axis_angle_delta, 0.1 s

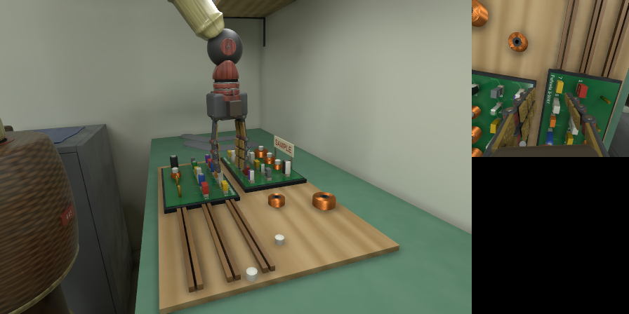R 603 25 103, -1 0 -100, -95 -31 1, 55. Camera 511 -604 325, 16 94 -31, 98 -18 -4

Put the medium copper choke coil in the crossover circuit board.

position: 4.6 -4.0 -0.1; rotation: -0.73 -0.68 0.07 0.6
